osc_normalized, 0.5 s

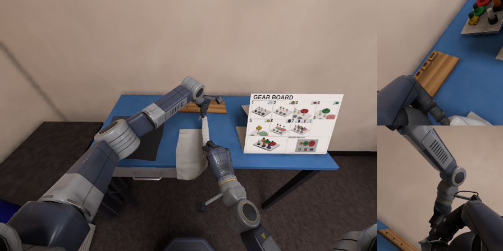R 432 -69 1011, 80 21 -56, 54 15 83, 0, tips 16 43 123, 24 54 125, 6 55 124, -10 43 56, -22 42 51. L 673 -78 988, 0 0 -100, -89 46 0, 0, tips 19 -30 124, 18 -42 123, 6 -45 63, -10 -43 56, -22 -42 51. Base. Head 0 46. Camera 114 0 1478, 70 0 -72, 0 -100 0

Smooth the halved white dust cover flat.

[-0.003, -0.243, -0.106, 0.001, 0.000, 0.046, 1.00, 0.000, 0.000, 0.000, 0.000, 0.000, 0.000, 0.000, 0.000, 0.000, 0.000, 0.000, 0.000, 0.000, 0.000, 0.000, 0.003, -0.163, -0.001, 0.000, 0.000, 0.000, 1.00, 0.000, 0.000, 0.000, 0.000, 0.000, 0.000, 0.000, 0.000, 0.000, 0.000, 0.000, 0.000, 0.000, 0.000, 0.000, 0.000, 0.000, 0.000, 0.000, 0.000]
